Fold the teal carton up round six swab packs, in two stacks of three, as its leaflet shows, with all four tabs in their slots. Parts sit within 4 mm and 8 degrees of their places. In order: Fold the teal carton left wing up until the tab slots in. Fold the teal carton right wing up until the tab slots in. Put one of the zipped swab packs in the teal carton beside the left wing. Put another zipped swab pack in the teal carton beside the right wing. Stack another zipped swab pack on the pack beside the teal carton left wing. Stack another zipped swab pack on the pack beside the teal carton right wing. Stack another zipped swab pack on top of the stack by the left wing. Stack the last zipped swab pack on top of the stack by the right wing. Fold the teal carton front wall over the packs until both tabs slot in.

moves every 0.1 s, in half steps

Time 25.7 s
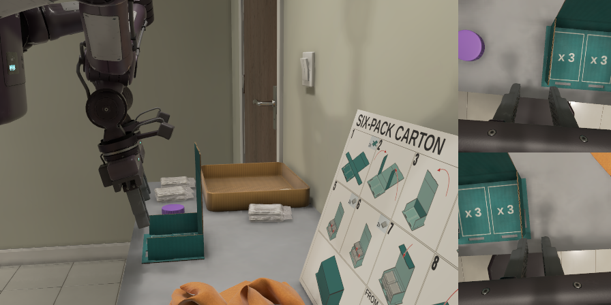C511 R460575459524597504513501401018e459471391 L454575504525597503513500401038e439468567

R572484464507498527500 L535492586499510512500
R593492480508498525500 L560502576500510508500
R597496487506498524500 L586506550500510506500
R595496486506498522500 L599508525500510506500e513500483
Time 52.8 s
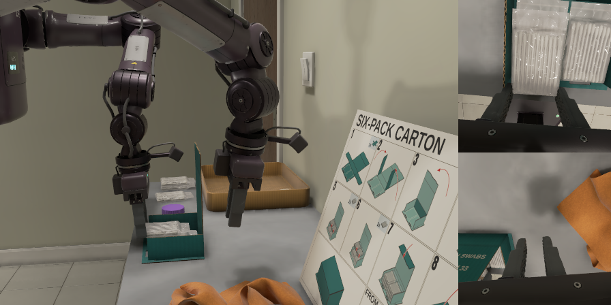C511 R500570449484598515513517402021e459471392 L453589489507600501512500401056e446485553

L498502501500500500500
hold
L496500501
L482500499
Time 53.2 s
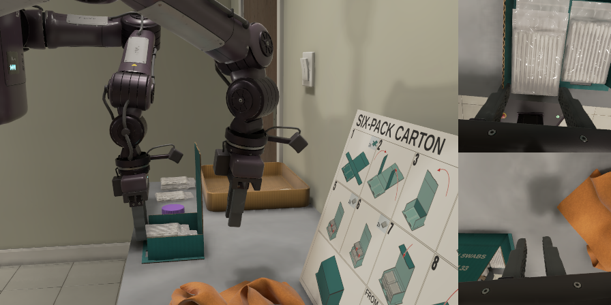C511 R500570449484598515513517402021e459471392 L453590489507600501512500401064e446485553

L471498494
L476498481
L492498469500502500500
L504498464
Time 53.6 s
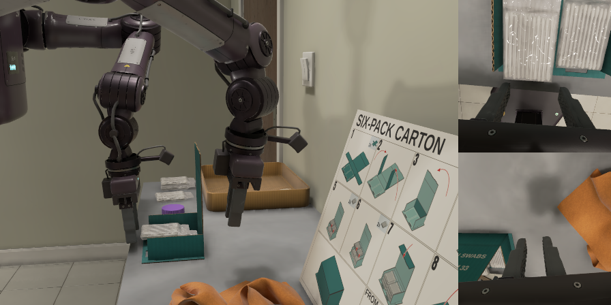C511 R499570449484598515513517402021e459471392 L449590486507600501512500401064e446486549

L509498465
L517500482
L523500498
L521498506
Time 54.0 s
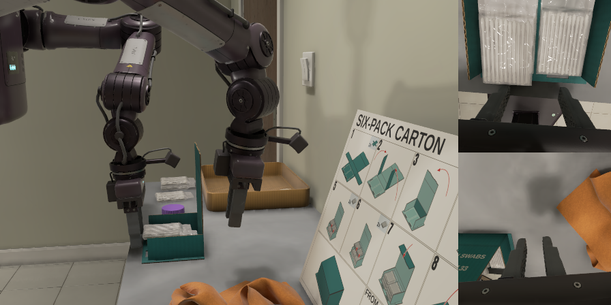C511 R500570449484598515513517402021e460471392 L453590480507600501511500401064e447487545

L517498505
hold
hold
hold
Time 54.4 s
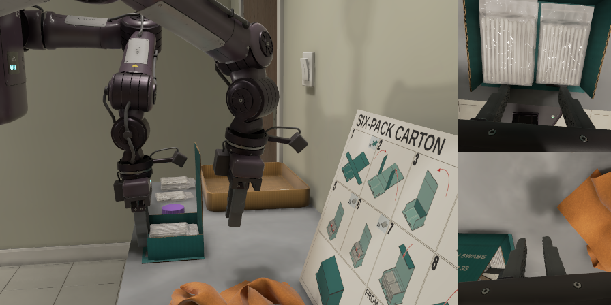C511 R500570449484598515513517402021e460471392 L456590480507600501511500401064e447487545

L498498501
L495496503500500500512
L486480505
L476462512
